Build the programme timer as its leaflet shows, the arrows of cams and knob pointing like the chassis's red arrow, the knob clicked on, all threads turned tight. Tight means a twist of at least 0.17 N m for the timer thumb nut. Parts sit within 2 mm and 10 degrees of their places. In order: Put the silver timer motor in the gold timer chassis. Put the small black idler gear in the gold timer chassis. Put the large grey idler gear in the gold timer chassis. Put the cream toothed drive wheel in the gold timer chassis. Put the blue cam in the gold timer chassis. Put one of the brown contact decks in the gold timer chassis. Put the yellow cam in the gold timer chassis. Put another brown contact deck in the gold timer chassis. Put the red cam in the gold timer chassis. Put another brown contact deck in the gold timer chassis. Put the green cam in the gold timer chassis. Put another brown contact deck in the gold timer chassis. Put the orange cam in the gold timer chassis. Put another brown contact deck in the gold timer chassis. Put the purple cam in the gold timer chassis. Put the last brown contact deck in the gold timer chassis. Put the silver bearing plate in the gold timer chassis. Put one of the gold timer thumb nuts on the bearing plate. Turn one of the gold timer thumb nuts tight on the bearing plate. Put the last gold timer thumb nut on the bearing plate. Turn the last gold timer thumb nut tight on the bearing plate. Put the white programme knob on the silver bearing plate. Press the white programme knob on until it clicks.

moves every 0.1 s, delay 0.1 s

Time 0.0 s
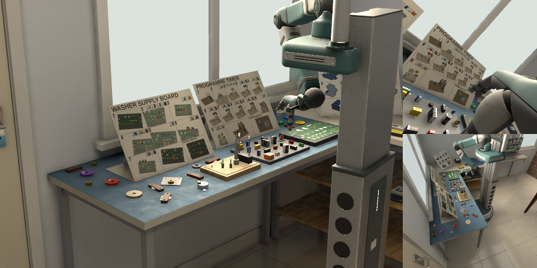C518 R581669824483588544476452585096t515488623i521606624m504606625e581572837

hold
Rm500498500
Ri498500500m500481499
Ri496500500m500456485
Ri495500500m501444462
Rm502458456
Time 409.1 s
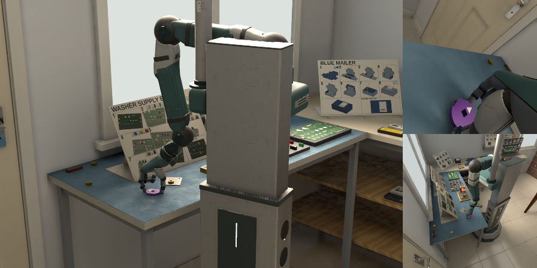C518 R453709737501600502405500530031t515514625i515577626m506544570e471569735

R502500502487520507500
R502501503488520507500
R503501502488520509500
R503501502488519510500t499503500i501496500m500500499
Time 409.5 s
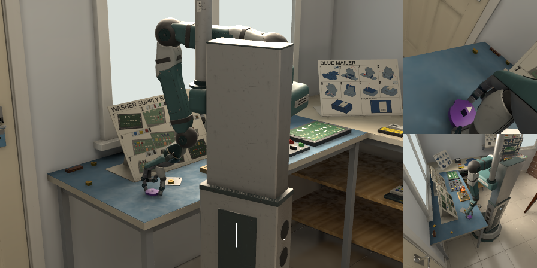C518 R453709737489598484418500557031t515514625i515577626m506544570e472571737

R503501501488519511500
R503501501489518513500
R504502501489517514500
R504502501490516515500
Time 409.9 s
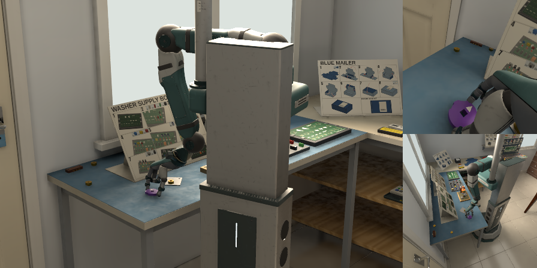C518 R453709737467591473437500578031t514514625i515577626m506544570e472577739

R503502501492513514500
R502502501494509511500
R502502500496505507500
R501501500499502504500
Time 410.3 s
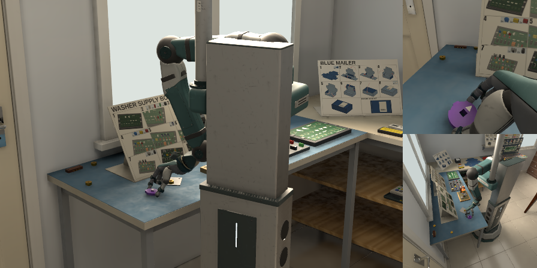C518 R454709737444578470454500589031t514514625i515577626m506544569e472587740

hold
Rt501502499
hold
Rt501501500i500498500
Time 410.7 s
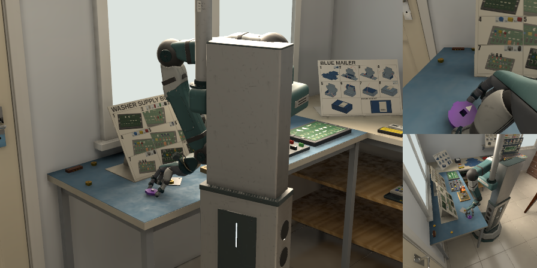C518 R454709737442576471455500589031t514514625i515577626m506544569e472588740

Rt500500501i500501500
Rt499498501i500502500
Rt499496500i500504500
R500501500t499492500i500509500m500500501
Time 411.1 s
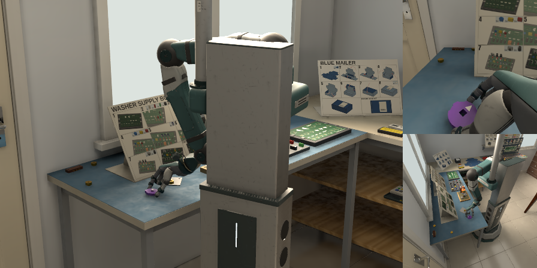C518 R454709737442576471455500589033t515513625i515578626m506544569e472588740

Rt500491499i500507499m500500503
Rt500492499m500500504
Rt500494499
R500500500501498497500i500499500m500500502
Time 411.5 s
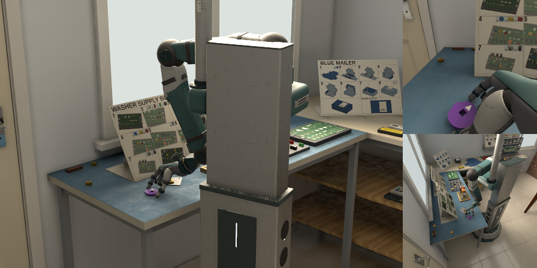C518 R454710737442576471454500589043t515506624i515586625m506544572e472588740

R499499500504495493500t500499500i500499500
R497498500508490488500t500501500
R496497500511484483500t500504500
R496497499514479481500t499503500i500499500
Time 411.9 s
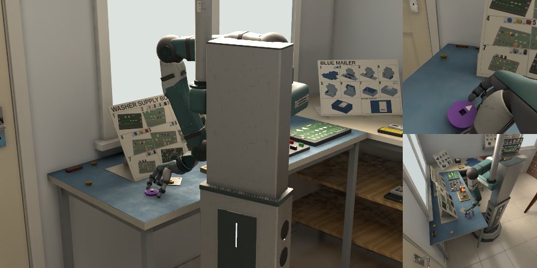C518 R454710737456585472445499584045t516504624i515585625m506544574e472580739

R496498499515476482500t499504500i500500501
R496499498516474484500
R496499498517473487500
R497499497517472489500
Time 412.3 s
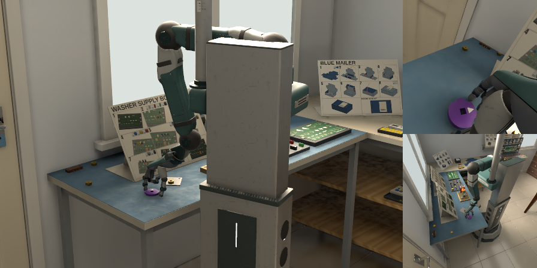C518 R453709737484597481422500563042t515508624i515585626m506544574e472573738

R498499496517472491500
R499500496518472493500
R499500496519472495500
R500500495519472497500i500500499
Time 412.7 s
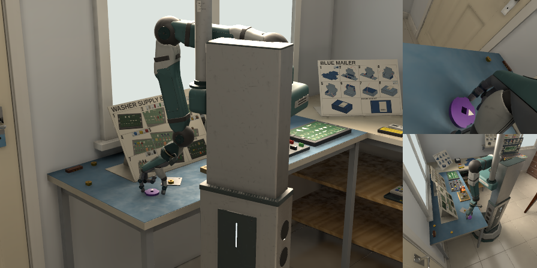C518 R453709737501600504404500527041t515508624i515585626m506544574e471569734

R501501495520472499500
R502501496521473502500
R503502496522474504500
R503502497523476506500
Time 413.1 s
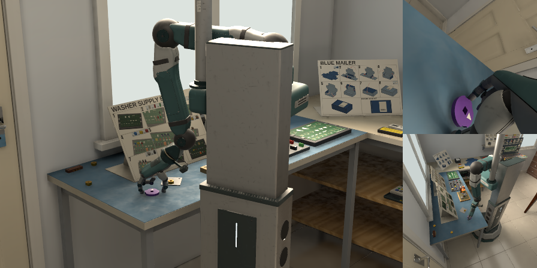C518 R453709737495594533401500486041t515509624i515585625m506544574e469571731

R502502497519482506500
R501501498510491504500
hold
hold
